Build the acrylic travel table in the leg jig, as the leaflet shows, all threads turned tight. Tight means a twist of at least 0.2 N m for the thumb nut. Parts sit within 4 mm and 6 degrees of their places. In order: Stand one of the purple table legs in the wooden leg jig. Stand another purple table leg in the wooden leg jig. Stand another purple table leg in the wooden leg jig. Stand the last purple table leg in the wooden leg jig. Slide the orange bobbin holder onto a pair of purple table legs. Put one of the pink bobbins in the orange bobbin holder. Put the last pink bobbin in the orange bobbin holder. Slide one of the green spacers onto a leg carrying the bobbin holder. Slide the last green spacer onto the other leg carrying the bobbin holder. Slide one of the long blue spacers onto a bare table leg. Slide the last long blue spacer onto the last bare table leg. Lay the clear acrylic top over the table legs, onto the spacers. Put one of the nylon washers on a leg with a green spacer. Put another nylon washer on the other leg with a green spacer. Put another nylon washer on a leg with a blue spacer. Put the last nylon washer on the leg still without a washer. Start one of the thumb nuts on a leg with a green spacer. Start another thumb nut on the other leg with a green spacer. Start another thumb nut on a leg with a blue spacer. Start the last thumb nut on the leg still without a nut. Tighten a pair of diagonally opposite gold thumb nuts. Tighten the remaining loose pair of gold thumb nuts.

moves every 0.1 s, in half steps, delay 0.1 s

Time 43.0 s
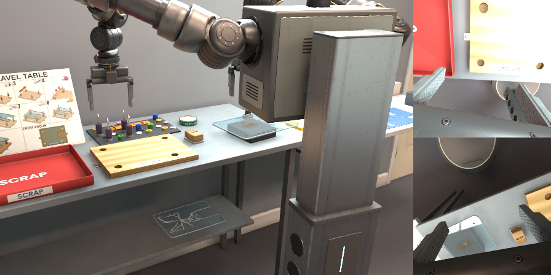C521 R536592583500600500407500465110e577500623 L425599564500600500593500535110e422501510

hold
R500494500 L500494500
R500482500e500482500 L500480500e500482500
R502468499e500466500 L500466500e500466500
R502462499e498460501 L503462501e499460503
R502472499e498472501 L502472499e499470503
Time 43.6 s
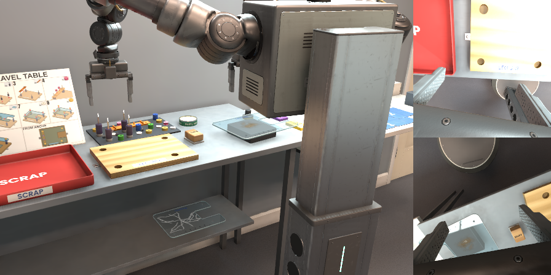C521 R536586583500600500407500465110e577494623 L425594564500600500593500536110e422496510

hold
hold
hold
hold
hold
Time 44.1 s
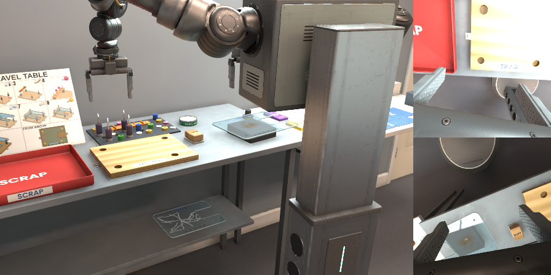C521 R535585584500600500407500465110e577493623 L425593564500600500593500536110e422494510

hold
B504500505
B512500517
R499500503 B524501533
L497504502 B534501548
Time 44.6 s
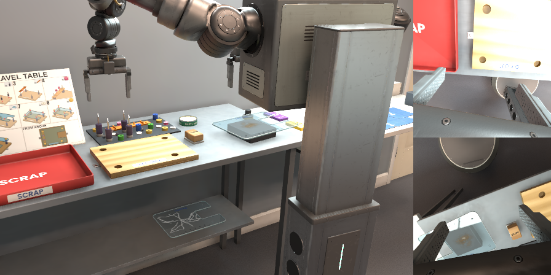C521 R533585585500600500408500462110e574493625 L423592562500600500592500538110e422494509

R492502505 B542502558
L494504502 B548503566
B552503571
B552503570
B549503567
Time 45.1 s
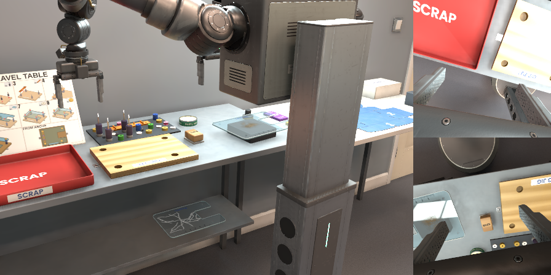C521 R502585596500600500421500439110e531493645 L403592545500600500579500561110e416494492

B544503562
B537502551
B528501537
L504496500 B517501523
B507501511
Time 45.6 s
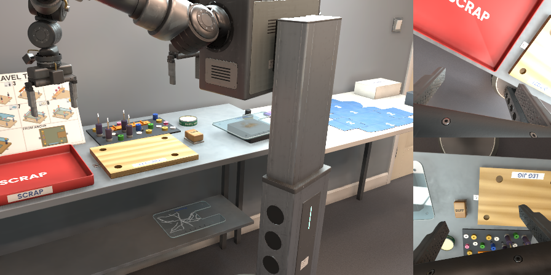C521 R481585598501600500433500426110e501493652 L392593531500600500567500574110e415494480

R509498499 L508496502 B501501509
B499501520
L502498499 B499501536
L497502495 B499501548
L496502493 B498501559
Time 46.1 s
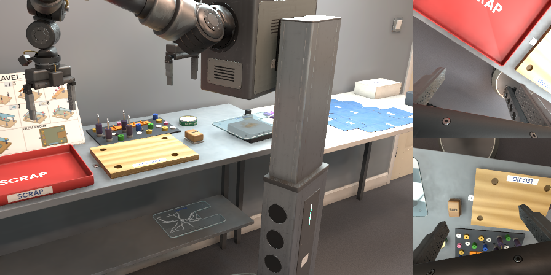C521 R479585593500600500438500421110e496493649 L395592520500600500562500579110e419494473

B498501567
R503498498 B498501571
R504498500 L504498500 B498501575
B498501574
L500500500 B498501572
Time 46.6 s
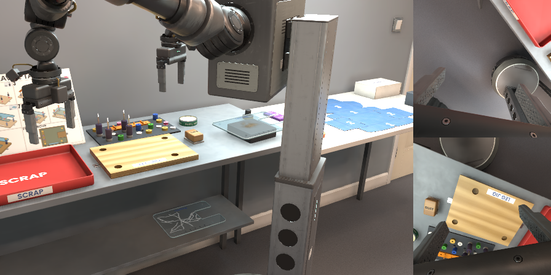C521 R472585571500600500464500407110e471493628 L413592476500600500536500593110e451494437

L500500500 B498501566
B498501558
L502498503 B498501548
L500498504 B498501534
B499501522
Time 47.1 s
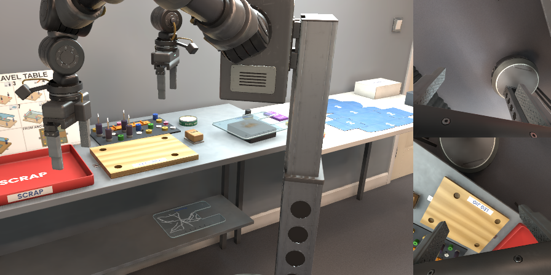C521 R472585554500600500483500401110e459493610 L432592450500600500517500599110e478494419

R499500506
L496500505
hold
L499498503
hold
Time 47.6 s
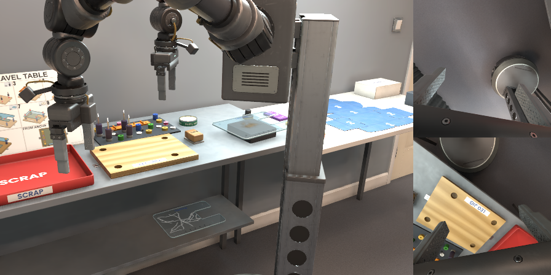C521 R471585554500600500484500401110e458493609 L433592449500600500516500599110e479494419

hold
hold
hold
hold
hold
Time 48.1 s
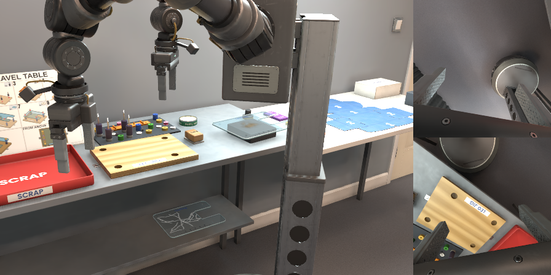C521 R471585553500600500484500401110e458493609 L433592448500600500516500599110e479494419

hold
R485504521500516500460 B500500500
R469510544500536500460
R449516568500554500460
R440520584500566500460
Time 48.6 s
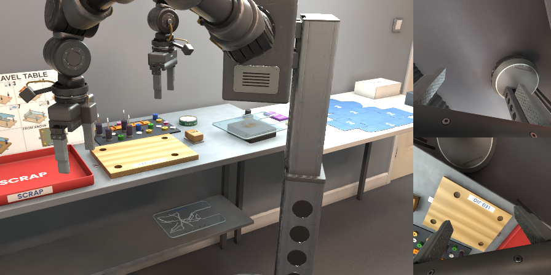C521 R467586559500600500469500405089e457494614 L434592448500600500516500599110e479494419

R432520591500572500469
R433522593500574500500
R434522590500574500500e506510584
R434522590500574500500e514498574
R431518589501574502500
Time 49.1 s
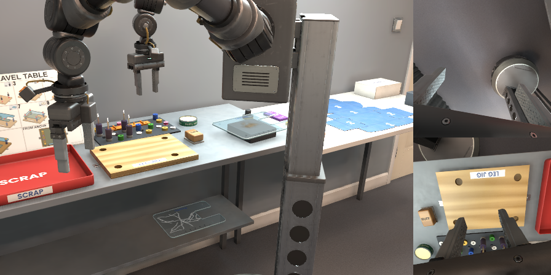C521 R449592583501600500415500447050e456499639 L433592449500600500516500599110e479494419

R434520590501574502500
R432520591501574502500
R434522590500574500500
R434520590500572500500
R434520590501572502500
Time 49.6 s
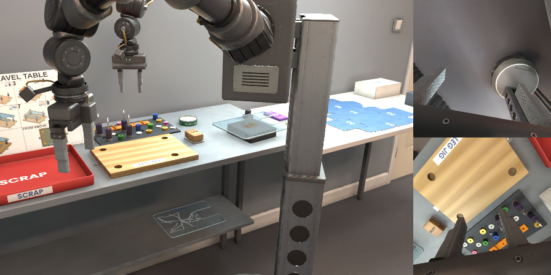C521 R431597606501600500400501509050e459506656 L433592449500600500516500599110e479494419

R433520588501572502500
R433522588501574502500
R434522590500574500500
R434522590500572500500
R433520588501572502500
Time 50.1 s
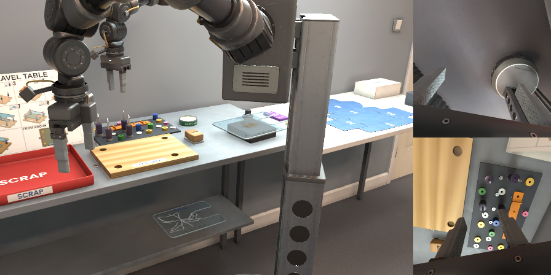C521 R416602626501600500422501562050e460512662 L433592449500600500516500599110e479494419

R437518583501570502500
R449514566501556502500
R462512548501540502500
R480506525501522502500
R494502509
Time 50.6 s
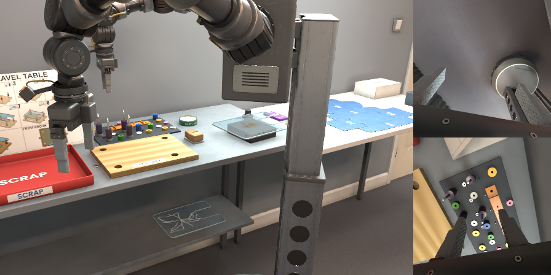C521 R403606643500600500462501593050e458519662 L433592449500600500516500599110e479494419

hold
hold
hold
R515512490500514500483
R535526480500530500500e510510522
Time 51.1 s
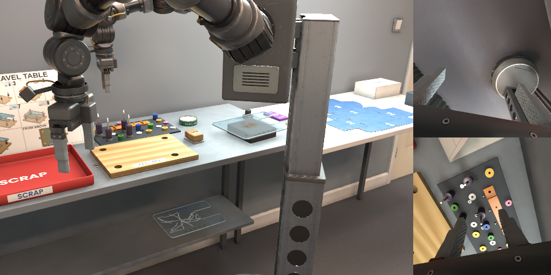C521 R403606643500600500463500593050e458519662 L433592449500600500516500599110e479494419

R556544469500548500500e515510531
R569550463500560500500e516518532
R577556460500566500500
R572554461500564500500
R557544466499552498500
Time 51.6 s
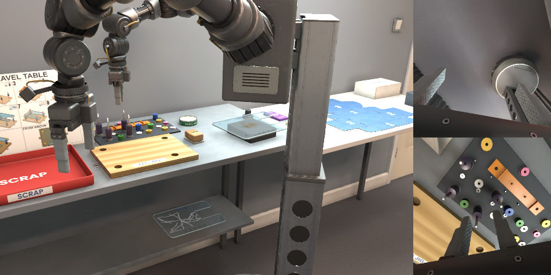C521 R420619634500600501513499599033e462526671 L433592449500600500516500599110e479494419

R540532477499538498500
R521516489500520500500
hold
R502500499
hold
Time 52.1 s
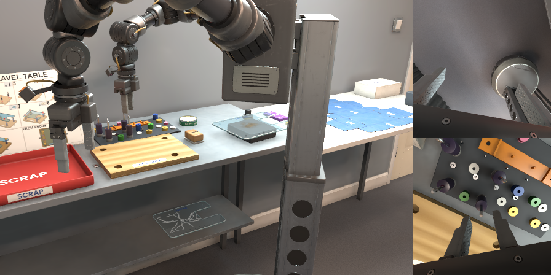C521 R425624631500600500530500595033e463530672 L433592449500600500516500599110e479494419

hold
R500526500
R500552500
R502578499
R499584498
R502574499
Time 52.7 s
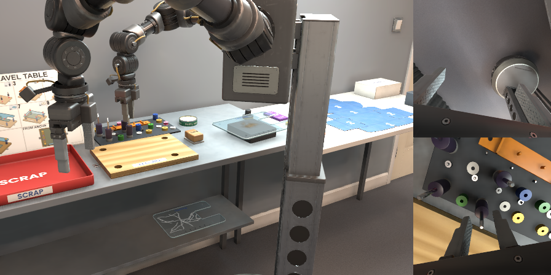C521 R425637631500600500530500595033e462539670 L433592449500600500516500599110e479494419

R500548500
R500522500
hold
hold
hold
R500498500500500500486
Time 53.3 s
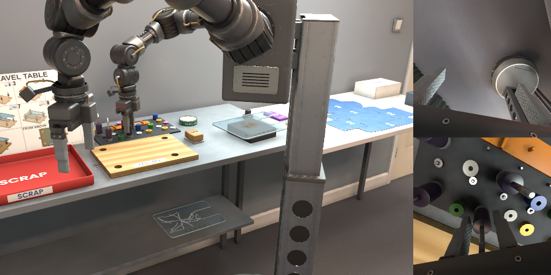C521 R425644631500600500530500595033e462544669 L433592449500600500516500599110e479494419

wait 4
R500500500500500500494
hold
hold
R502476499
R501456497
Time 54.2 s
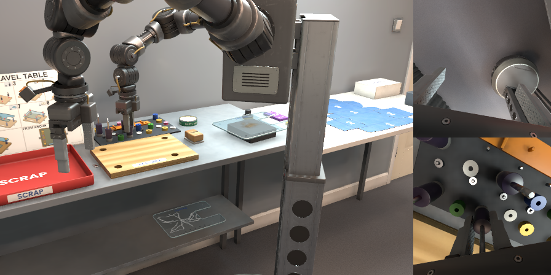C521 R425643631500600501530499595023e462543669 L433592449500600500516500599110e479494419

R500452486500502500500
R502466470500504500500
R503482446500514500500
R502494422499524498500e472504449
R503502405499528498500e467510433
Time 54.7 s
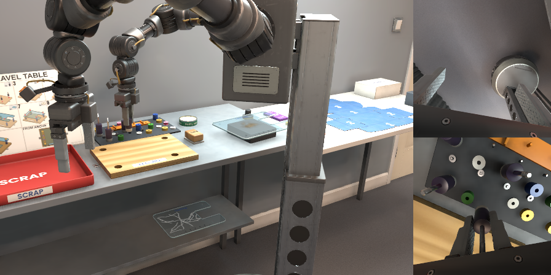C521 R426635623500600500537500593023e459540664 L433592449500600500516500599110e479494419

R503504394500530500500e467514423
R504504388500530500500e470520417
R506504387500530500500e473514413
R507504389500530500500e472500401
R506504387500530500500e477498398
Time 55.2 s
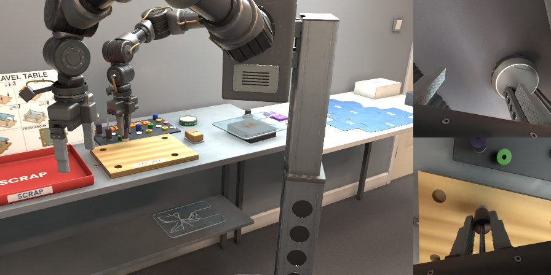C521 R427636596500600500559500580023e451543643 L433592449500600500516500599110e479494419

R503502386498530501500e483508399
R506506387498530501500e489518402
R505504390500530500500
R506502394500528500500
R504502414500524500500
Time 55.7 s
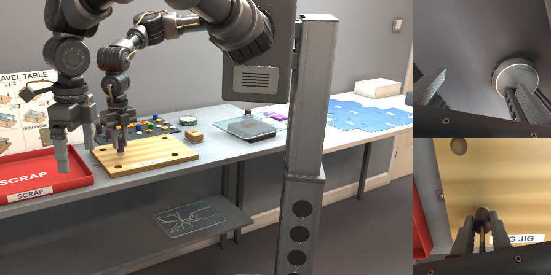C521 R429637568501600500578500562023e449546617 L433592448500600500516500599110e479494419

R503502438499518503500
R501500468
R500500488
hold
hold
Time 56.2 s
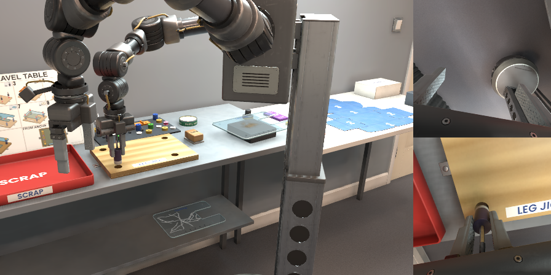C521 R429637556499600500584501554023e450547609 L433592448500600500516500599110e479494419

hold
R500508500
R500516500
R500520500
R501518502
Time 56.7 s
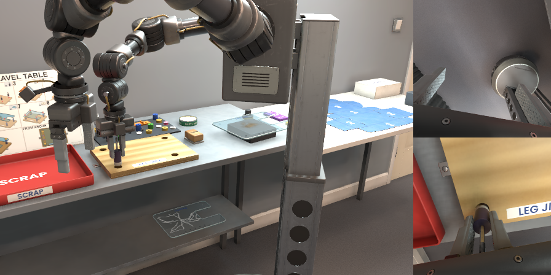C521 R429639556500600500584501554023e451548609 L433592448500600500516500599110e479494419

R501516502
R500514500
R500514500
R500512500
R500508500
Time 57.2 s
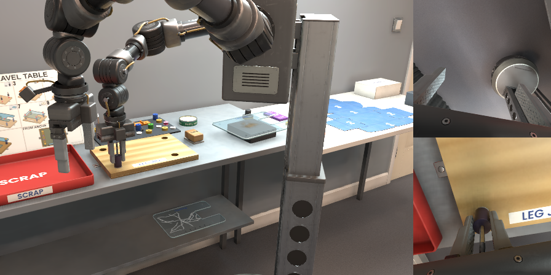C521 R429644556500600500584501554023e451551608 L433592448500600500516500599110e479494419

hold
hold
R501502502500502500510
hold
hold
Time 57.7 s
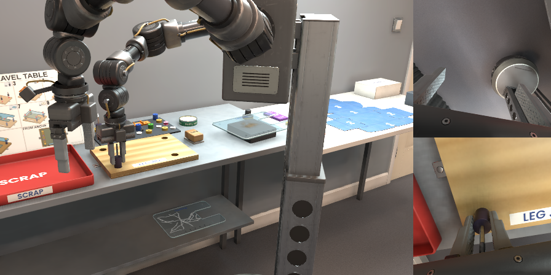C521 R429644556499600500585501553026e451551608 L433592448500600500516500599110e479494419

hold
R500500500
hold
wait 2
R500472500
R500442500
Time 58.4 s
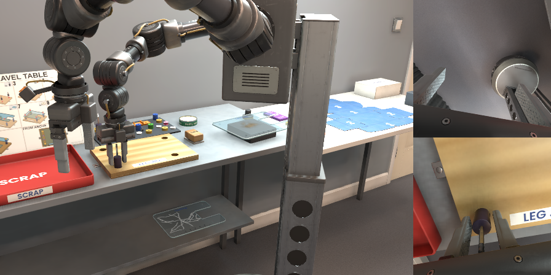C521 R429644556500600500585500553033e451551608 L433592448500600500516500599110e479494419

R498414501e487420506
R500406504e489396505
R495420515e491408513
R492450531e496438527
R482480561501500497500e495460548
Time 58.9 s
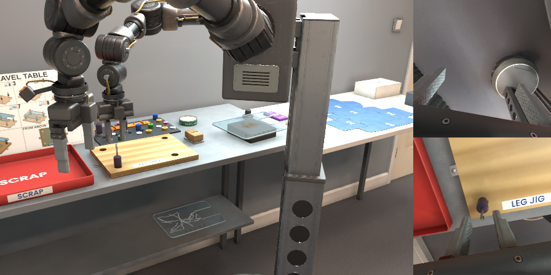C521 R429625558499600500585501553033e449533610 L433592448500600500516500599110e479494419

R471492588
R465502608
R464500611
R465502613
R464500611
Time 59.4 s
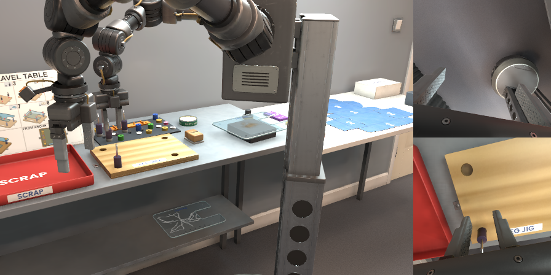C521 R421623581500600500585500553033e449528626 L433592449500600500516500599110e479494419

R463500609
R464500611
R464502614
R465502608
R472502589
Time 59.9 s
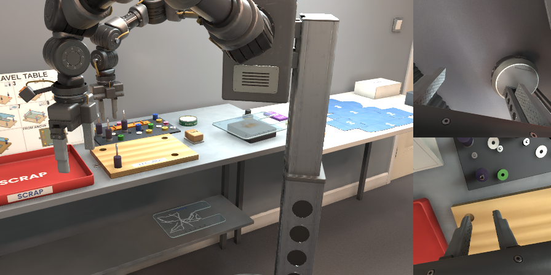C521 R411623609500600500585500553033e451527645 L433592449500600500516500599110e479494419

R481500562
R490500533
hold
R498500501
hold
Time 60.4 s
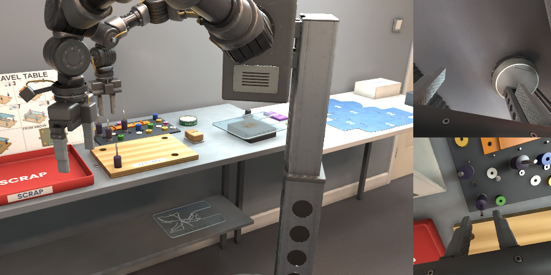C521 R407624620500600500585500553033e453527651 L433592449500600500516500599110e479494419

hold
R502526499
R502554499
R502580499
R497584499
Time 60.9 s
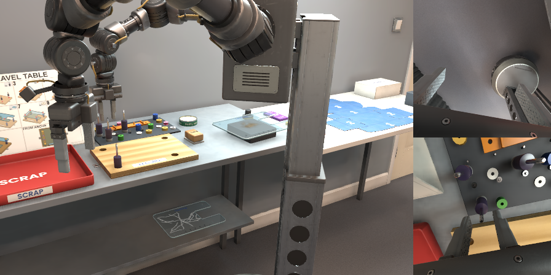C521 R408631620500600500585500553033e453531650 L433592449500600500516500599110e479494419

R500570500
R501548502
R500522500
hold
hold
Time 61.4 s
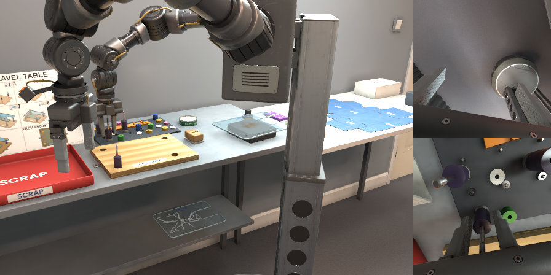C521 R407644620500600500585500553033e452542647 L433592449500600500516500599110e479494419

R500500500500500500485
hold
hold
hold
hold
hold
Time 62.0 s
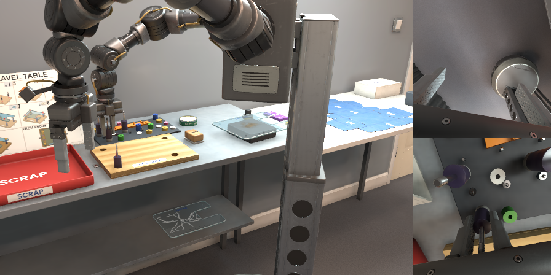C521 R407644620500600500585500553023e452542647 L433592449500600500516500599110e479494419

R501498502500500500494
hold
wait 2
R502478499
R503456498
R507452496
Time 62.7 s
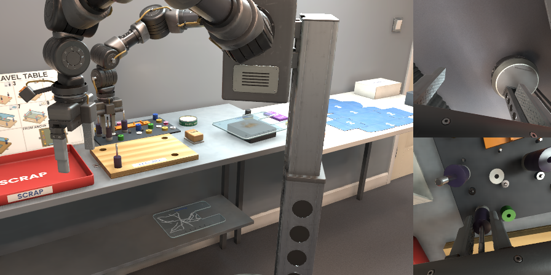C521 R407641620500600500585500553023e452541647 L433592449500600500516500599110e479494419

R516468492
R535482480
R558492468e509484521
R582500454
R597502445
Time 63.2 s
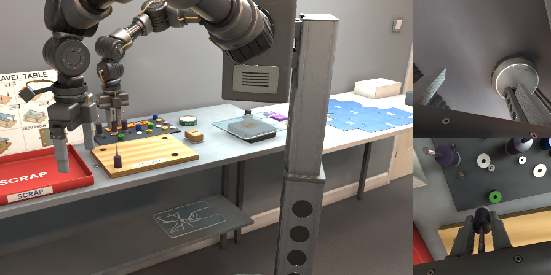C521 R418635614500600500585500553023e454534653 L433592449500600500516500599110e479494419

R606502439
R606504439
R604506440e495510484
R604506440e491514470
R604504440e488512463
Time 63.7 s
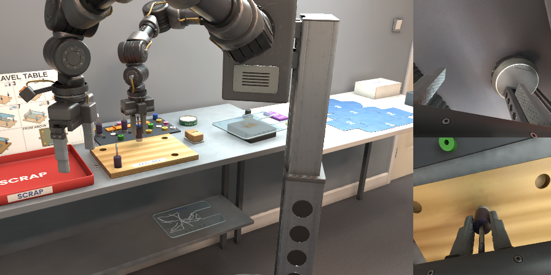C521 R445636599500600500585500553023e453537651 L433592449500600500516500599110e479494419

R604504440
R606506439
R600504441
R580502454
R559502467
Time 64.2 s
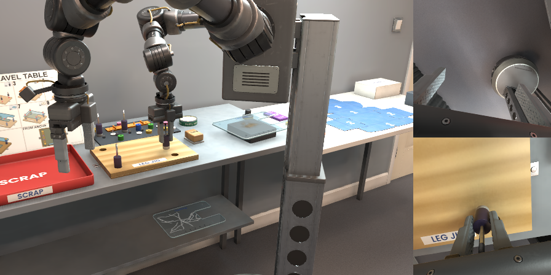C521 R470637585500600500585500553023e450542636 L433592448500600500516500599110e479494419

R533502481
hold
hold
hold
R500508500
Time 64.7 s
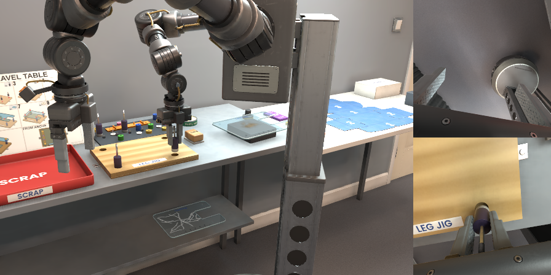C521 R474637583500600500585500553023e450544632 L433592449500600500516500599110e479494419

R500518500
R500522500
R498518501
R498516501
R500514500
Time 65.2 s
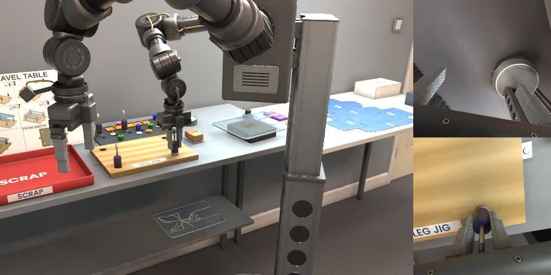C521 R473642583500600500585500553023e450548633 L433592449500600500516500599110e479494419

R501514502
R501512502
R500508500
hold
hold
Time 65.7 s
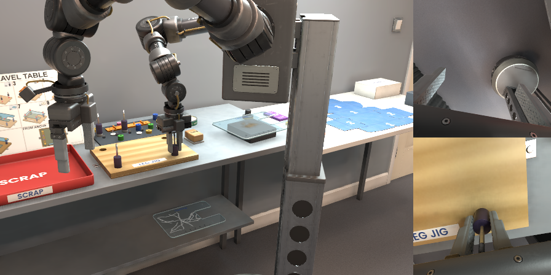C521 R474644583500600500585500553023e451550633 L433592449500600500516500599110e479494419

R500502500500500500510
hold
hold
hold
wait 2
R500474500e495472496
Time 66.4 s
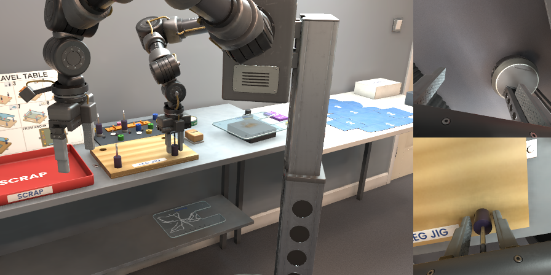C521 R474644583500600500585500553033e451550633 L433592449500600500516500599110e479494419

R500446500e491446497
R500418500e490410488
R501410502e492392491 Le502500499
R494422509e499408506
R486446519500500500500e505442526
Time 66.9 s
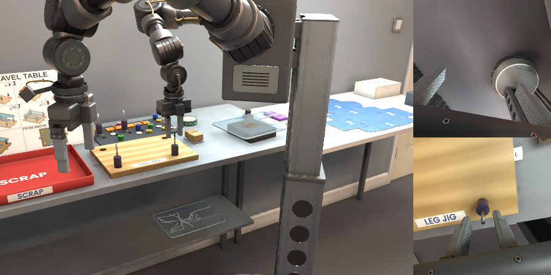C521 R473628583500600500585500553033e449534631 L433592448500600500516500599110e479494419

R468472539e510468556
R448490560e515480576
R436502574
R430500583
R428500584
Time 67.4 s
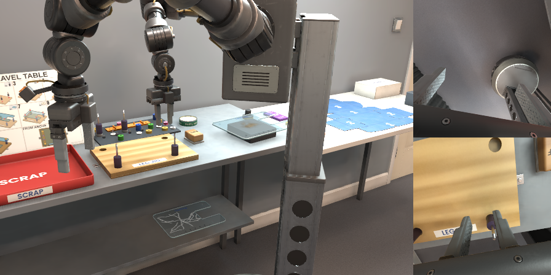C521 R460623598500600500585500553033e453525650 L433592449500600500516500599110e479494419

R428500584e535506587
R426502585e533504574
R428502584e531498563
R425500584
R428502584
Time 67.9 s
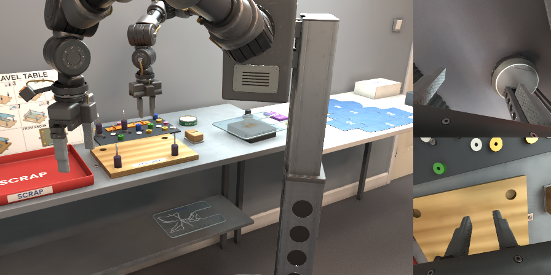C521 R442623619500600500585500553033e461525668 L433592449500600500516500599110e479494419

R428500584
R427500583
R427500583
R430500580
R444500564
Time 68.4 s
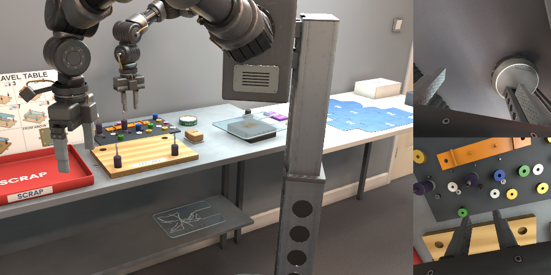C521 R423623639500600500585500553033e464525674 L433592449500600500516500599110e479494419

R461500546
R479500523
hold
R500500500
hold
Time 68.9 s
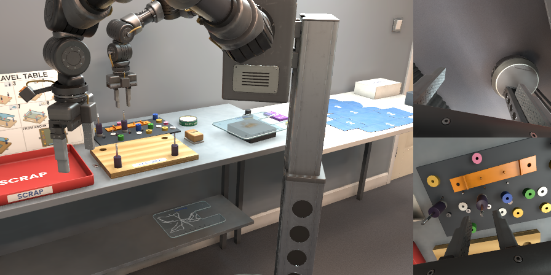C521 R418624645500600500585500553033e464525674 L433592449500600500516500599110e479494419

hold
R500526500
R500554500
R502580499e487546487
R499584498
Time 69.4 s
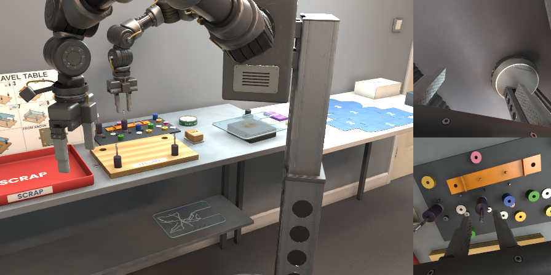C521 R418631645500600500585500553033e463529673 L433592449500600500516500599110e479494419

R499570498
R500546500
R500522500
hold
hold
